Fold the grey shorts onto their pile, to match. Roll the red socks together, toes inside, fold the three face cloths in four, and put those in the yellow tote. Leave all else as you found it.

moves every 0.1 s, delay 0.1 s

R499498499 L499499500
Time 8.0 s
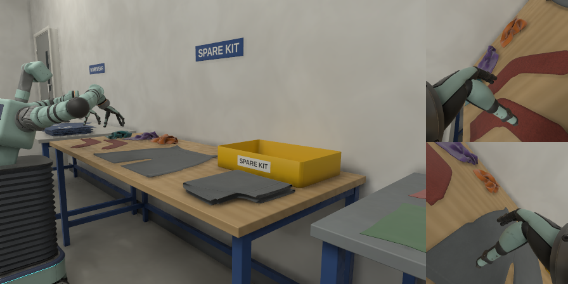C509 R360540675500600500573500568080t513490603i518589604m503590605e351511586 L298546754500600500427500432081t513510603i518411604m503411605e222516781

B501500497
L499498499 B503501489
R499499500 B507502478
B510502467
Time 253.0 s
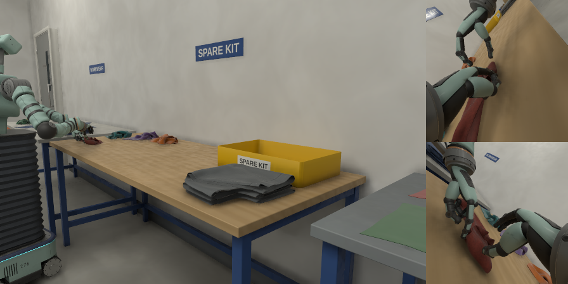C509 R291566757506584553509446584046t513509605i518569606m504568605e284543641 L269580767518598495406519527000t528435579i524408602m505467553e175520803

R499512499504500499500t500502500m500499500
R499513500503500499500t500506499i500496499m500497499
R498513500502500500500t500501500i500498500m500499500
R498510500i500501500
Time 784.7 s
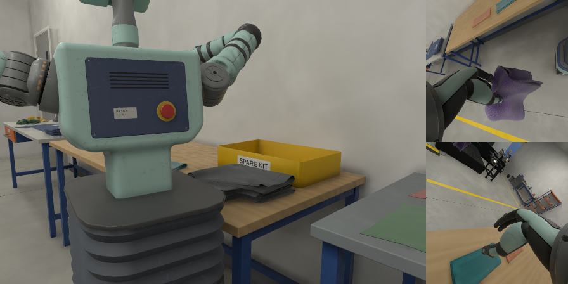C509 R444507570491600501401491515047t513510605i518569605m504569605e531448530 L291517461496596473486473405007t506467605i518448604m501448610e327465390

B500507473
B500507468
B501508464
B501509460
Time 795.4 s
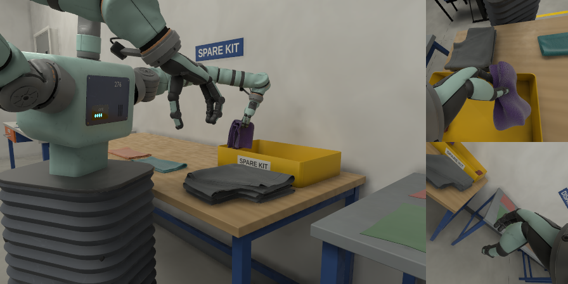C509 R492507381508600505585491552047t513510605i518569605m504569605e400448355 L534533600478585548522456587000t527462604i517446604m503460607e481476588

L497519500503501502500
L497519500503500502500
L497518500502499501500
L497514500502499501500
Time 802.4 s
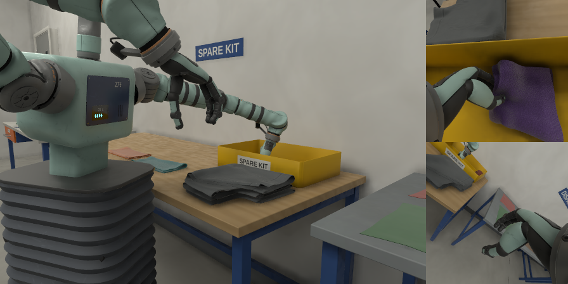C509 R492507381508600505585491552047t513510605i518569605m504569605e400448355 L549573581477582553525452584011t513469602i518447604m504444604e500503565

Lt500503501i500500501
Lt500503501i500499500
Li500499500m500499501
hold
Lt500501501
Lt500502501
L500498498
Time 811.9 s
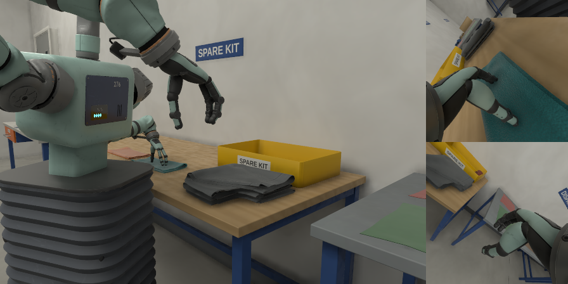C509 R492507381508600505585491552047t513510605i518569605m504569605e400448355 L432578610502600499429502571081t513511603i518415606m503410605e383538567

hold
Lt500499500i500494498
Li500493498
hold
Lt500492502i500502500m500503500
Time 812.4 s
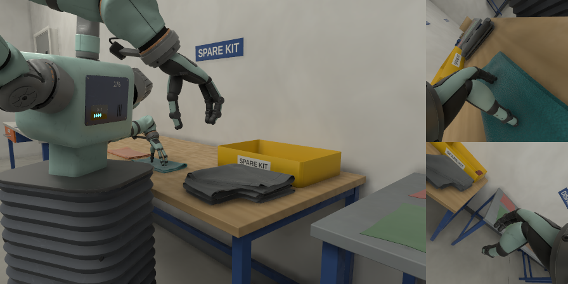C509 R492507381508600505585491552047t513510605i518569605m504569605e400448355 L432578610502600499429502571081t513511603i518412605m503410605e383538567

Lt500489502i500505501m500506500
Li500506501
Lt500492501i500503500m500506500
Lt500493500m500506500
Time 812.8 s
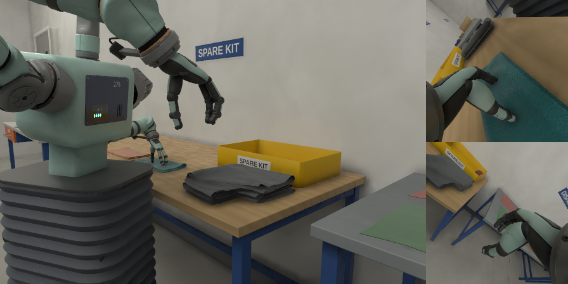C509 R492507380508600505585491552047t513510605i518569605m504569605e400448355 L432578610502600499429502571077t513505604i517416606m503414605e383538567

Lm500506500
Lt500494500m500506500
Lt500493501i501499499m500506501
Lt500493501i501496499m500506501
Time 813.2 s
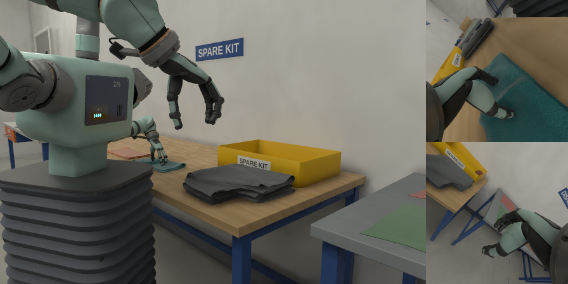C509 R492507380508600505585491552047t513510605i518569605m504569605e400448355 L432578610502600499429502571068t513500604i517419607m503419605e383538567

Lt500493500i501493498
Lt500495500m500505500
hold
Lt500495500m500505500
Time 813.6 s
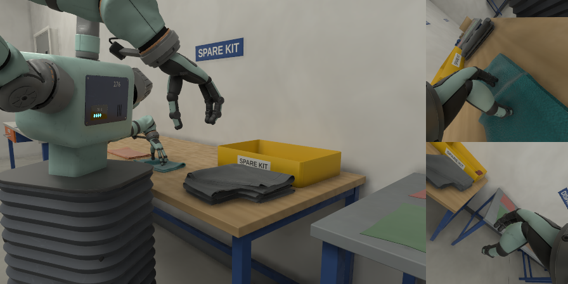C509 R492507380508600505585491552047t513510605i518569605m504569605e400448355 L432578610502600499429502571063t512495604i518416606m503422606e383538567

Li500497499
Lm500505500
Lt501495500
Lm500505500
hold
Lt500496500m500505500
Lt500496500
Lt500496500m500505500
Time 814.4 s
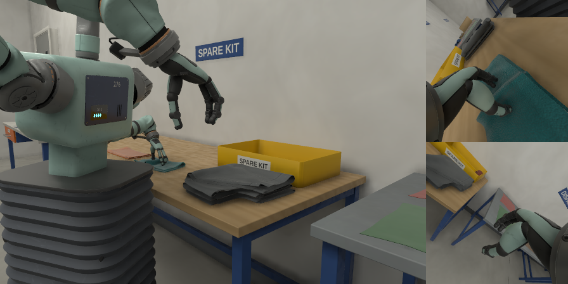C509 R492507380508600505585491552047t513510605i518569605m504569605e400448355 L432578610502600499429502571059t512492604i517415606m503425605e383538567

Lt500496500m500505500
Lt500496500
Lm500505500
Lt500501500
Lm500505499
hold
Lm500505500
Lm500505500
hold
Lm500505500
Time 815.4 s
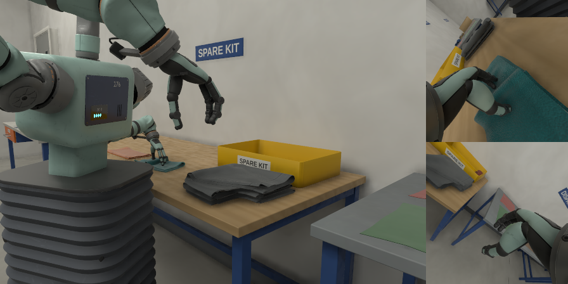C509 R492507380508600505585491552047t513510605i518569605m504569605e400448355 L432578610502600499429502571055t512490604i517415606m504430605e383538567

Lm500505500
Lm500505500
Lm500505499
Lm500506499
Lm500505500
Lm500505500
Lm500505500
hold
Lm500506499
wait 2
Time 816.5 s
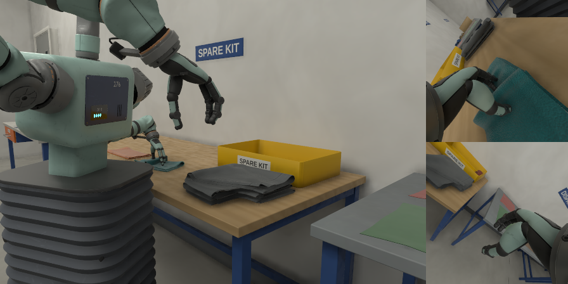C509 R492507380508600505585491552047t513510605i518569605m504569605e400448355 L432578610502600499429502571052t512491604i517415606m504437605e383538567

Lm500505500
hold
Lm500505500
Lt501499500m500501499
Lt501486499i500507502m500505498
Lt502473495i500516503m500509497
Lt503466490i500522502m500512496
Lt503473490i500521500m500512497
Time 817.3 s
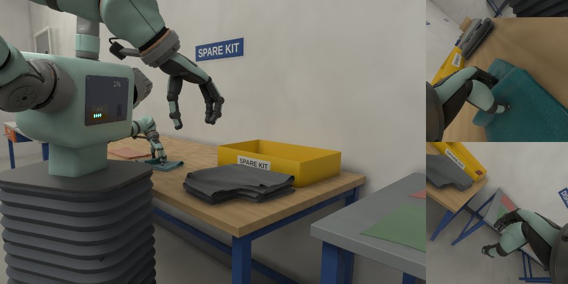C509 R492507380508600505585491552047t513510605i518569605m504569605e400448355 L432578610502600499429502571037t513481604i517420607m504442604e383538567

Lt502483493i500519498m500510498
L499502501i500515497m500511498
Lt501481492i500518493m501518496
Lt502480491m501519495
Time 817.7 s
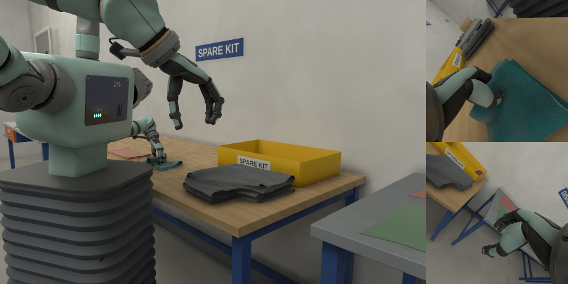C509 R492507380508600505585491552047t513510605i518569605m504569605e400448355 L432578610502600499429502571009t515464599i517437607m503447604e383538567

Lm501519494
Lt502479489m500519493
Lt502478489i499510497m501520492
Lt502477488
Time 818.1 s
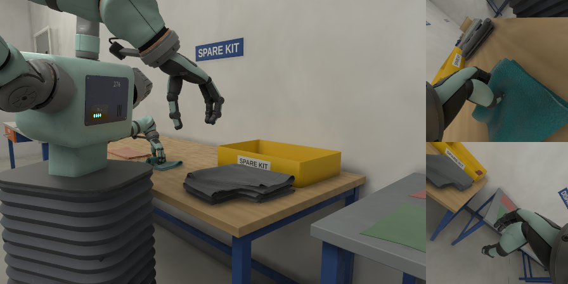C509 R492507380508600505585491552047t513510605i518569605m504569605e400448355 L432578610502600499429502571005t515464601i518443604m503449606e383538567

Li500510497
Lt502476487i500511496m501520491
Li500512496
Lm502520491
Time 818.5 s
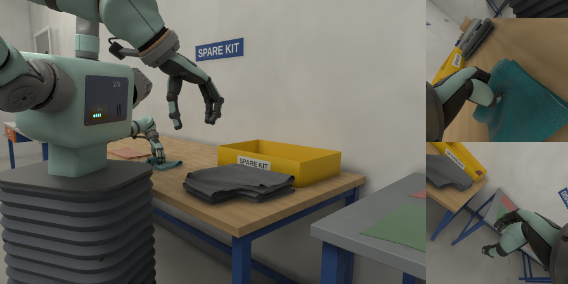C509 R492507380508600505585491552047t513510605i518569605m504569605e400448355 L432578610502600499429502571004t515464602i517444604m502451607e383538567

Lt502475487m502520491
hold
Lm502521490
Li500513496
Lt502474486
hold
Lm502522490
hold
Lt502473485i501514495
Lm502522489
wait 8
L500502502
L500500502
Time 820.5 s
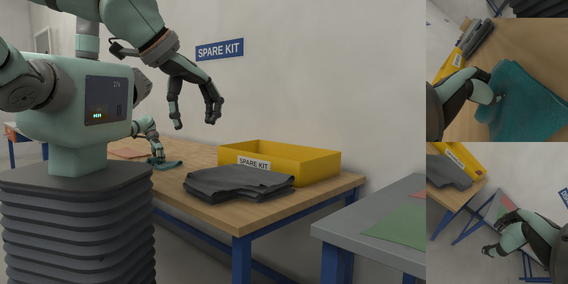C509 R492507380508600505585491552047t513510605i518569605m504569605e400448355 L432577610502600499429502571004t515464603i518444604m503451609e383538567

L500496501
L500493501t502472484m502523489
L500490501
L499488500i499514495
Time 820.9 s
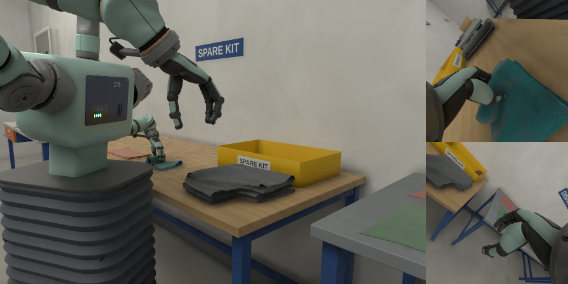C509 R492507381508600505585491552047t513510605i518569605m504569605e400448355 L432576610501600499429502571004t516464603i518444604m503452609e382536567

L499487499t502471484
L500486499
L500486500499499500500i500515495
L500486500t502471483
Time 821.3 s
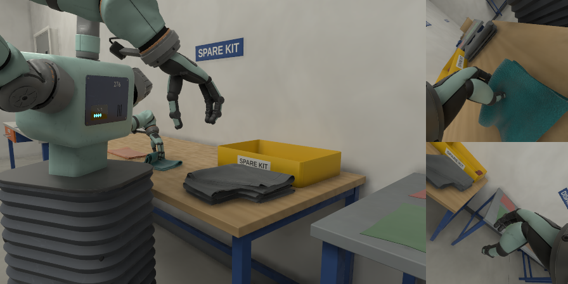C509 R492507381508600505585491552047t513510605i518569605m504569605e400448355 L432571610501600499429501571003t516464603i517444604m502452610e379533569

L500485500500500500500
L500483500e497493503
L499482500
L499482500
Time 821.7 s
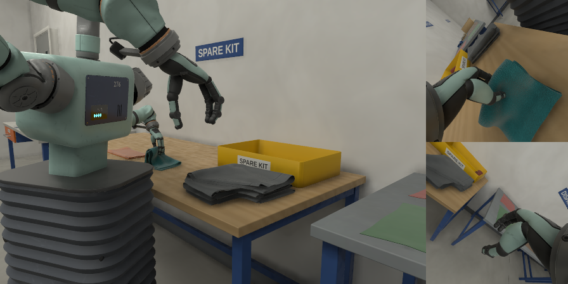C509 R492507381508600505585491552047t513510605i518569605m504569605e400448355 L432564610501600499429502570003t516464604i517444605m502452610e377529570

L500481500
L500480500
L500481500
L500480500
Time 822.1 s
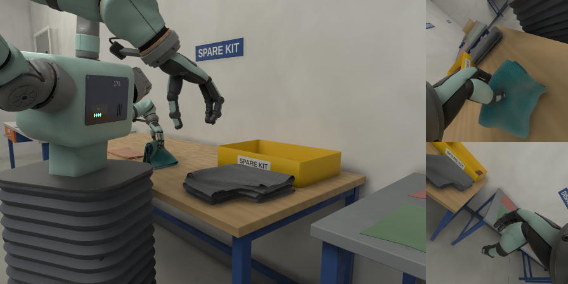C509 R492507381508600505585491552047t513510605i518569605m504569605e400448355 L432557610501600499429501570003t516464604i517444605m502452610e375523572

L501479500
L503480499500501500500
L508480496e500491506
L511479495500501500500
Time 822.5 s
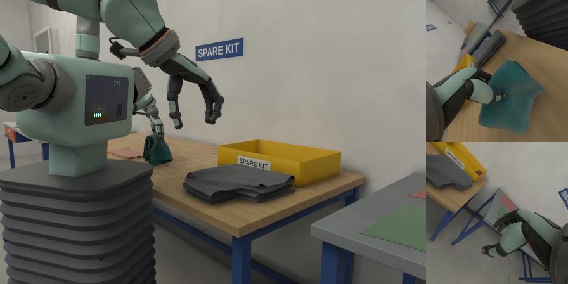C509 R492507381508600505585491552047t513510605i518569605m504569605e400448355 L432548610501600499430501571003t516464604i517444605m502452610e373517575

L510482495
L508487496499501499500i500515494
L504493498
hold
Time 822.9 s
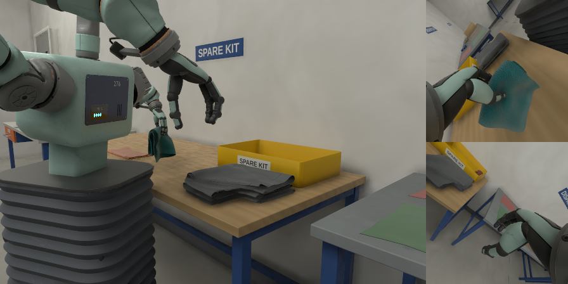C509 R492507381508600505585491552047t513510605i518569605m504569605e400448355 L437541608501600499431502572003t516464604i517444605m502452610e373513577

hold
hold
hold
hold
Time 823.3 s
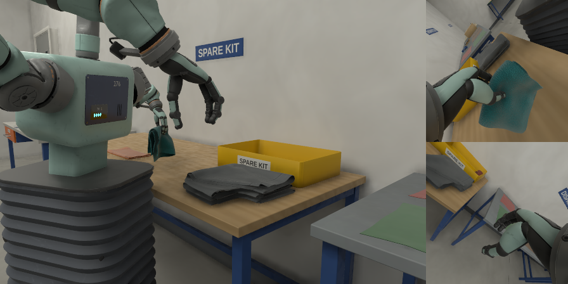C509 R492507381508600505585491552047t513510605i518569605m504569605e400448355 L437541608502600498431502572003t516464604i517444604m502452610e373513578

hold
hold
hold
hold
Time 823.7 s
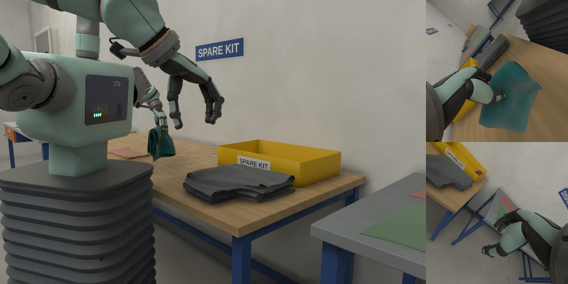C509 R492507381508600505585491552047t513510605i518569605m504569605e400448355 L437541608502600498431502572003t516464604i517444604m502452610e373513578

hold
hold
hold
hold
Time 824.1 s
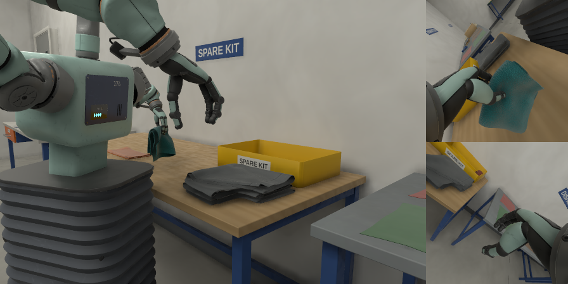C509 R492507381508600505585491552047t513510605i518569605m504569605e400448355 L437541608502600498431502572003t516464604i517444604m502452610e373513578

hold
hold
L506492498500501500500
L513485496
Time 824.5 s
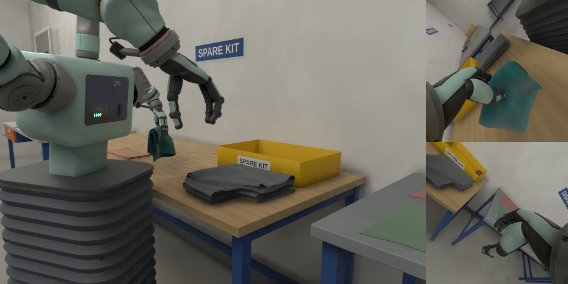C509 R492507381508600505585491552047t513510605i518569605m504569605e400448355 L437540608502600498431502572003t516464604i517444604m502452610e373513578

L521479493500502500500
L527474491500503500500e513492517
L530473490499504499500e519498519
L531475490499504499500e521496520
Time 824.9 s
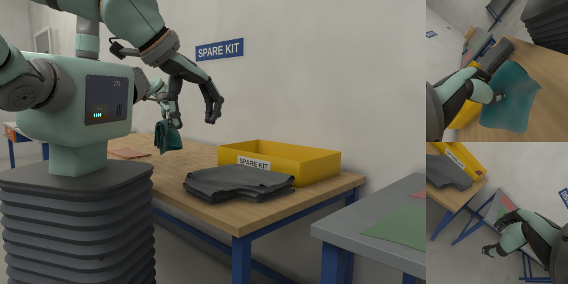C509 R492507381508600505585491552047t513510605i518569605m504569605e400448355 L447531605501600499434502575003t516464604i517444604m502452610e377509583

L531479490499503499500
L531482490500503499500
L532487489500503499500
L532491489499503498500
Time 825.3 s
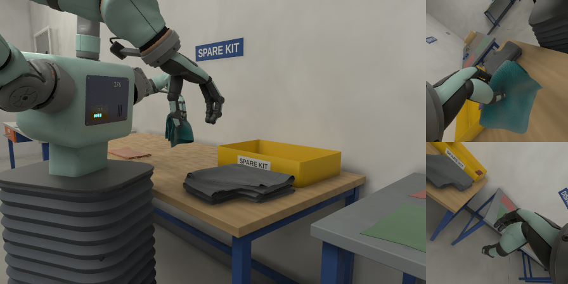C509 R492507381508600505585491552047t513510605i518569605m504569605e400448355 L461523600502600498438503579003t516464604i517444604m502453610e386505592

L533493490499503498500
L535494491500503498500e531502514
L536494492500503498500t501471483e533503513
L537495492500503498500e535501512
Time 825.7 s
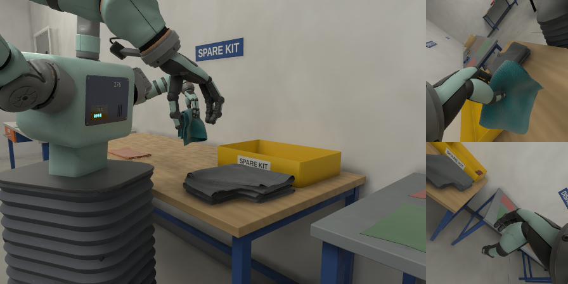C509 R492507381508600505585491552047t513510605i518569605m504569605e400448355 L475521597503600497442504581003t516464604i517444604m502453610e399505599

L537495491500503498500e534501510
L537495491500503498500
L537496491499503498500
L538496490499503497500
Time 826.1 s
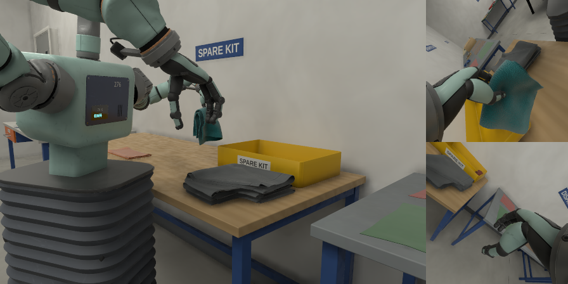C509 R492507381508600504585491552047t513510605i518569605m504569605e400448355 L494519592505600496447506584002t516463603i517444604m502453610e414504604

L538496490500503497500
L537496490500503498500
L536497488500503498500
L535497487500503497500
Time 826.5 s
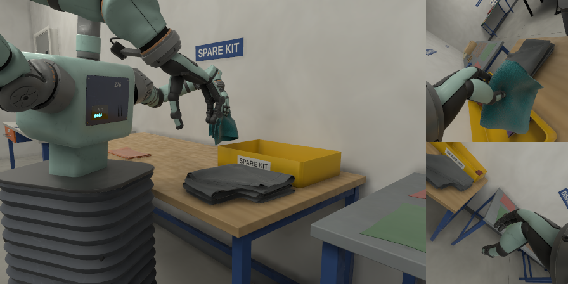C509 R492507381508600504585491552047t513510605i518569605m504569605e400448355 L511518588506600495451508587002t517463603i517444604m502453610e430501606

L534497487500503497500
L534498485500503497500
L533499484499502497500
L532499483499502497500
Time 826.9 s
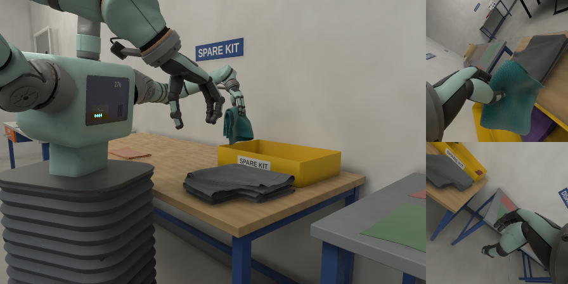C509 R492507381508600504585491552047t513510605i518569605m504569605e400448355 L527518582509599494456509589002t517463603i517444604m502453610e445497605

L532499482499502496500
L532499482498502496500
L532500482498502497500
L532500481498502496500
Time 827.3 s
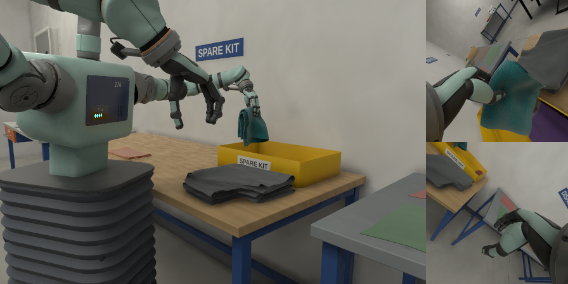C509 R492507381508600504585491552047t513510605i518569605m504569605e400448355 L542518574512599492460512591002t517463603i517444605m502453610e458493601

L532501480498502496500
L532502480498502496500
L532501478498503496500
L532502477499503497500
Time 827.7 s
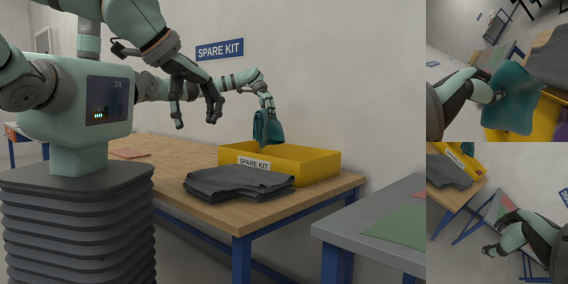C509 R492507381508600504585491552047t513510605i518569605m504569605e400448355 L557519566515598488463516592002t517463603i517444605m502453610e471494595

L532502476499502497500
L530502476498502496500
L523502479499502497500i500516494
L516501484500502498500
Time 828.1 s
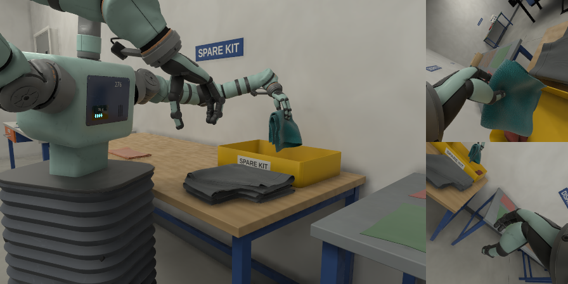C509 R492507381508600504585491552047t513510605i518569605m504569605e400448355 L571520556518597485468520593002t517462603i517443605m502453610e486499584

L507500491500501498500
L501499497
hold
hold
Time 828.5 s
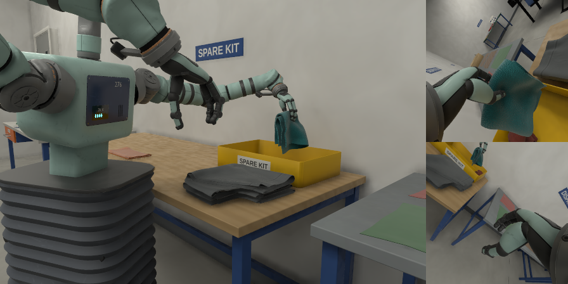C509 R492507381508600505585491552047t513510605i518569605m504569605e400448355 L574521553520597485469520593002t517462603i516443605m502453610e490499579

hold
hold
L498498499
hold
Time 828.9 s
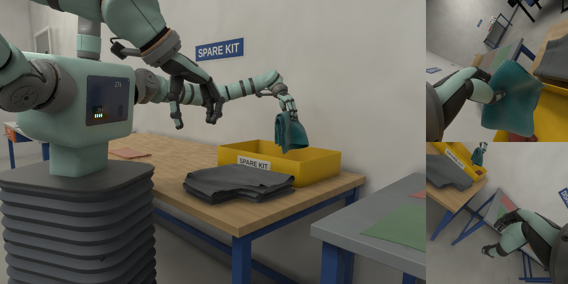C509 R492507381508600505585491552047t513510605i518569605m504569605e400448355 L574521553520597485469520593002t517462603i516443605m502453610e490499579

hold
hold
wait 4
L498503499498500499500
L498509499497500498500
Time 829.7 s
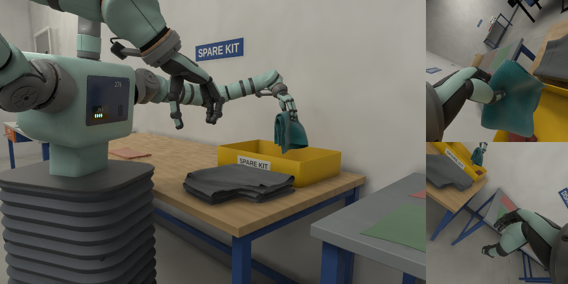C509 R492507381508600505585491552047t513510605i518569605m504569605e400448355 L574521553520597485469520593002t517462603i516443605m502453610e490499580

L499515499497500497500
L500518498496500496500
L502519497495500496500
L503519496495500496500
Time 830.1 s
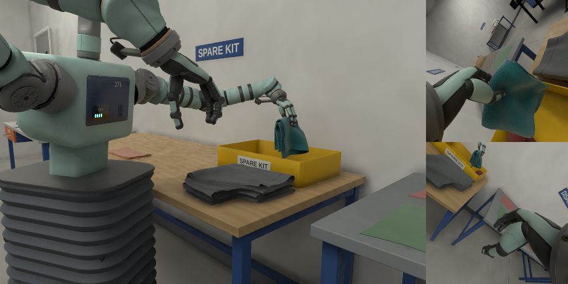C509 R492507381508600505585491552047t513510605i518569605m504569605e400448355 L574527552524595480470526592002t517462603i516443605m502452610e488505580

L504518493496500496500
L505517491496500496500
L506516490496500496500
L508515489496500496500
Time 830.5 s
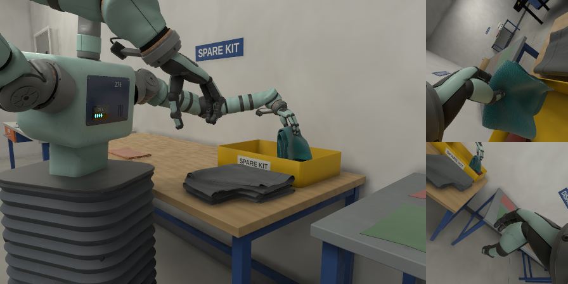C509 R492507381508600505585491552047t513510605i518569605m504569605e400448355 L576535550528593475472533590002t517462603i516443605m502452610e489511578

L508513488497500497500
L508511488498500497500
L508509489498500498500
L506509491498500498500
